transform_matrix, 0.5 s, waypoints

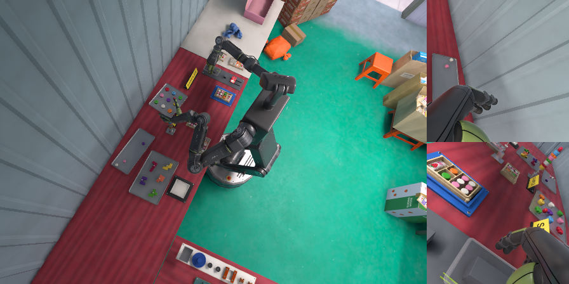R 532 -310 48, 0 1 -100, -16 99 1, 89, tips 15 -4 125, 23 99 126, 7 100 125, -10 40 66, -22 39 59. L 478 325 424, 93 -33 -18, -23 -88 42, 96, tips 15 12 123, 21 -106 124, 4 -106 125, -13 -107 122, -28 -104 102. Base. Camera 52 843 1761, 7 -35 -93, -82 -55 14
right matrix: -0.987 -0.163 -0.001 0.532 -0.163 0.986 0.015 -0.310 -0.001 0.015 -1.000 0.048; gripper: 0.089; thumb: 0.015 -0.004 0.125; index: 0.023 0.099 0.126; middle: 0.007 0.100 0.125; ring: -0.010 0.040 0.066; little: -0.022 0.039 0.059
left matrix: 0.292 -0.228 0.929 0.478 0.352 -0.877 -0.326 0.325 0.889 0.422 -0.176 0.424; gripper: 0.096; thumb: 0.015 0.012 0.123; index: 0.021 -0.106 0.124; middle: 0.004 -0.106 0.125; ring: -0.013 -0.107 0.122; little: -0.028 -0.104 0.102
base: 0.000 0.000 0.000

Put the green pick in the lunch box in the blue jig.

right matrix: -0.987 -0.163 -0.001 0.533 -0.163 0.986 0.015 -0.310 -0.002 0.014 -1.000 0.042; gripper: 0.081; thumb: 0.015 0.001 0.125; index: 0.023 0.095 0.126; middle: 0.007 0.095 0.125; ring: -0.010 0.040 0.065; little: -0.021 0.039 0.058
left matrix: 0.291 -0.229 0.929 0.478 0.352 -0.877 -0.326 0.325 0.890 0.422 -0.175 0.424
